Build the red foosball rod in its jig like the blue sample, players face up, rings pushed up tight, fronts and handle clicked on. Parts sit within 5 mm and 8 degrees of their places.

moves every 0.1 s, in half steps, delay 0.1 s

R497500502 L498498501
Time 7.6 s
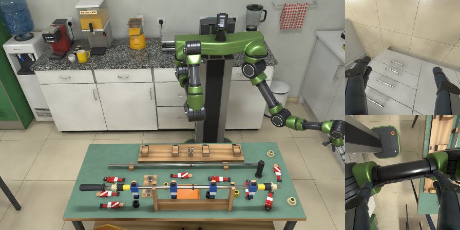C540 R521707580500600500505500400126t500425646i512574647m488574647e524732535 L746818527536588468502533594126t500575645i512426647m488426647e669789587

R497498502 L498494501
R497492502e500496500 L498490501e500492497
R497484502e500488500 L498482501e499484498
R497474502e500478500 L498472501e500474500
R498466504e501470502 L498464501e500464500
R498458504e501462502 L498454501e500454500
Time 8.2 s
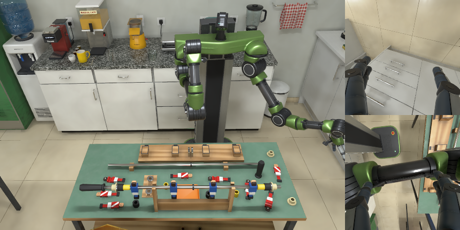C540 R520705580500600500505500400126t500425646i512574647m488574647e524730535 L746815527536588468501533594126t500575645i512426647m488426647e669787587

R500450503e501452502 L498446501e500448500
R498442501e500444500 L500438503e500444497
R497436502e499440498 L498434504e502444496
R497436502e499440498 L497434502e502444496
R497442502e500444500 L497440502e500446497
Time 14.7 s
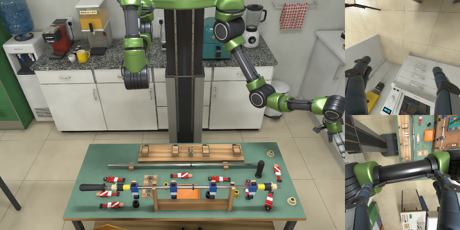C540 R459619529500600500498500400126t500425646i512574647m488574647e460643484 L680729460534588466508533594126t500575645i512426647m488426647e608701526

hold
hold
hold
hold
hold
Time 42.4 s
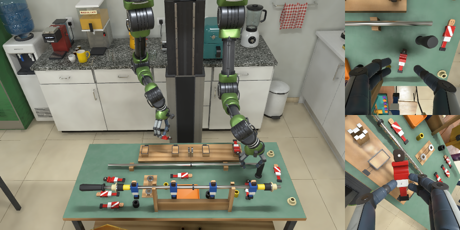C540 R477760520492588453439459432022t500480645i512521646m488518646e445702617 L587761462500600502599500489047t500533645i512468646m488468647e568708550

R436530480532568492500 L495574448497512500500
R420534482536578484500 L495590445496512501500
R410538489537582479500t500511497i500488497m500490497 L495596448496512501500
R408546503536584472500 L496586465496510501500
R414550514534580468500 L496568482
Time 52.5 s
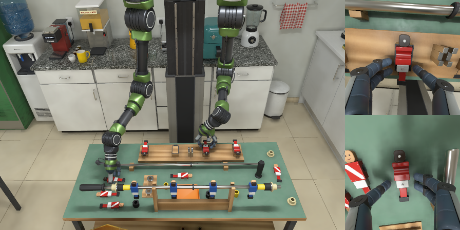C540 R414793472500600501511499599047t500467645i512531646m488531646e450710564 L539780518501600502400501505045t500531646i512469647m488470647e572708600

hold
Rt500504500i500496500m500497500
Rt500505500i500495500m500496500
Rt500505500
Rt500505500i500495500m500496500
Rt500505500i500495500m500496500
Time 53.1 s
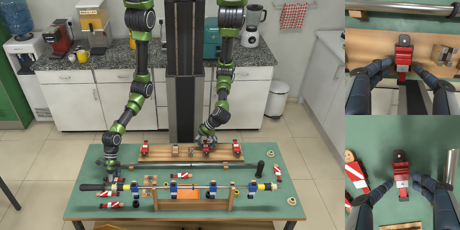C540 R414793472500600501511499599038t500472645i512527646m488528646e450710564 L539780518501600502400501505047t500533646i512469647m488469647e572708600

Rt500505500
Rt500505500i500495500m500496501
Rt500505500i500496500m500496501
Rt500502500i500499500m500496500
Rt500499500i500501500m500495500
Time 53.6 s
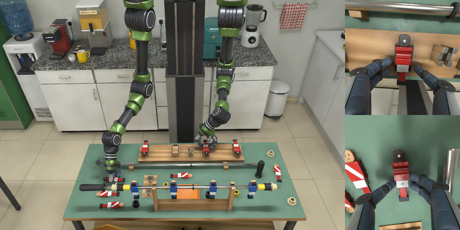C540 R414793472500600501511499599027t500478646i512522647m488523647e450710564 L539780518501600502400501505047t500533646i512469647m488469647e572708600

Rm500495500 L501496502
Rm500495500 L500480500
Rm500495500 L503460495497504500500
Rt500503499i500498499m500498499 L515454473481522495500
Rt500509497i500494498m500496498 L530458448461542490500
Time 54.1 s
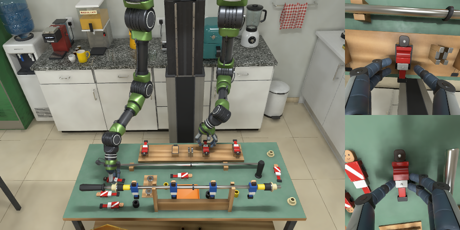C540 R414793472500600501511499599026t500477646i512523647m488517647e450710564 L539777518501600501400501507047t500533646i512469647m488469647e572708600

Rt500513496i500491498m500492497 L547474420448558485500
R501496502t500513496i500490498m500490497 L556486400444564483500
R501484502m500490496 L560496389441566483500
R508470504500496500500i500490497 L563502386441568483500
R532452518503482498500 L561506393441568483500
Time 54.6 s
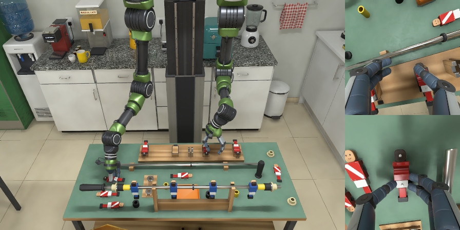C540 R414791472500600500510500599023t500480645i512521647m488517646e451710564 L549773498504593464412520542047t500533646i512469647m488469647e569709598

R560442534506464498500 L556506403441566483500
R586440552509448495500 L546504423448558485500
R602444562509436493500 L535500442457546488500
R613452569508430491500 L523500464474528493500
R617458571508430491500 L510498484486514496500
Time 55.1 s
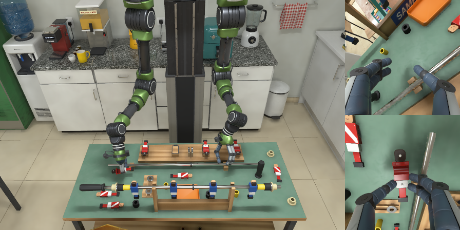C540 R429780480501600505480495598023t500480645i512521646m488517646e455711573 L559773480490574434438547562047t500533646i512469647m488469647e566710591

R618466572505432491500 L503498495
R618470572504434492500
R619476574501434492500
R622478574501434492500
R622482574499432493500
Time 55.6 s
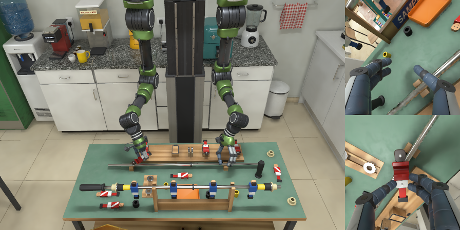C540 R453774495502600509437494577023t500480645i512521646m488517646e459711586 L560773478489572431441551563047t500533646i512469647m488469647e565710590

R624486573498432494500
R624492573495430494500
R624496573495426494500
R621502573493420495500
R617508568493418495500
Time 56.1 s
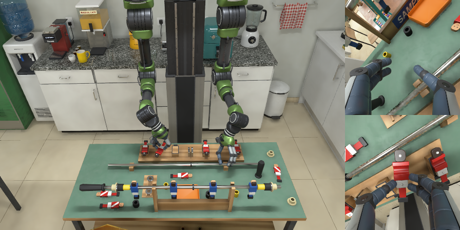C540 R479772510501600507407498537023t500480645i512521646m488517646e456709597 L560773478489572431441551562047t500533646i512469647m488469647e565710590

R596520557495436497500
R572528540498460497500
R541524523499480498500
R520514512
hold
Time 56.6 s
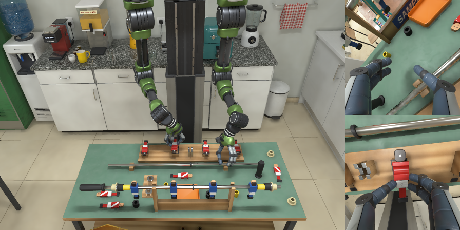C540 R495776519499600504400499502023t500480645i512521646m488517646e450709598 L560773478489572431440551562047t500533646i512469647m488469647e565710590

hold
hold
hold
R501512502496496501500
R500524503492492503500
R501526504
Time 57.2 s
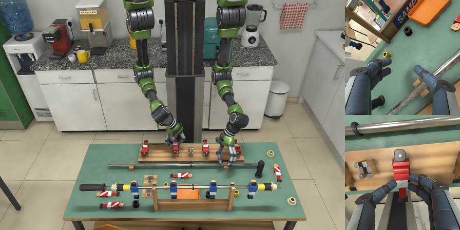C540 R495777519499600503400499501023t500480645i512521646m488517646e450709598 L560773478489572431440551562047t500533646i512469647m488469647e565710590

R500520503
R500512503
hold
hold
Ri500489496m500490497
